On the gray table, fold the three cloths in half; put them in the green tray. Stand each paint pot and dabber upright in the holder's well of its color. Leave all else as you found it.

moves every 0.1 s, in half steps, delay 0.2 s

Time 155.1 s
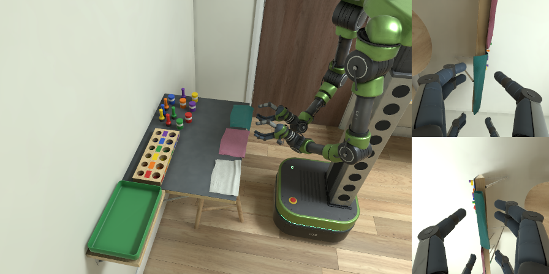C543 R575764579402500519500600500050t500466645i512533646m488533647e682731615 L568764544402500520500400500050t500534646i512467647m488467647e657731473

hold
R496500501 L496498501
R489500504 L489498502
R480500506 L481498504
R474500506 L474500504
R470498507 L470500505
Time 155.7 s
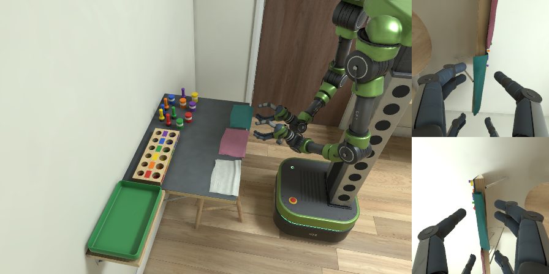C543 R574764580402500520500600500050t500466645i512533646m488533647e682732614 L567764544402500519500400500050t500534646i512467647m488467647e657731474

R468498507 L468500507
R468498507 L466500507
R468498507 L468500507
R472500506 L472498504
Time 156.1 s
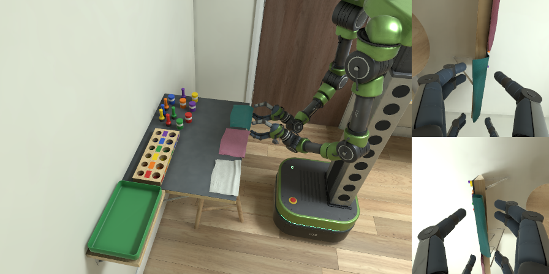C543 R568764581402500520500600500050t500466645i512533646m488533647e680732611 L562764545402500519500400500050t500534646i512467647m488467647e657732477

R479500503 L478498505
R487498501
R496498501
hold
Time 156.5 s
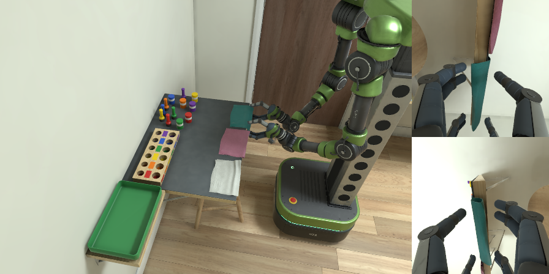C543 R564764581402500520500600500050t500466645i512533646m488533647e679733609 L557764546402500519500400500050t500534646i512467647m488467647e656732480

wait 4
L502498500
hold
hold
Rt500504500i500495500m500495500 L502498498t500495500i500505500m500505500
R502496500 L504496499
R504496499t500504500m500495500 L507494497t500495500i500505500m500505500
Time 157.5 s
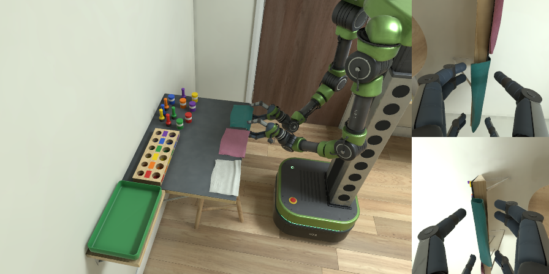C543 R564764582402500520500600500050t500466645i512533646m488533647e679733609 L557764546402500519500400500050t500534646i512467647m488467647e656732480

R506494499t500504500i500495500m500495500 L509494498t500495500i500506500m500505500
R507494497t500504500i500495500m500495500 Lt500495500i500506500m500505500
R506494499t500504500m500495500 L506496499t500495500i500506500m500505500
R506496499t500504500i500495500m500495500 L506494499t500495500i500506500m500505500
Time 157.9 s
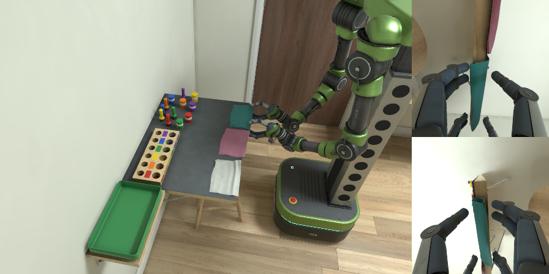C543 R565764581402500520500600500038t500471645i512526646m488526647e679732609 L558764546402500519500400500036t500527646i512474647m488474647e656732479

R504496499t500504500i500495500m500495500 Lt500495500i500506500m500505500
R504494499t500504500m500495500 L506494499t500495500i500506500m500505500
R504494499t500504500i500495500m500495500 Lt500495500i500506500m500505500
R504494499t500504500i500496500m500495500 L506494499t500495500i500506500m500505500
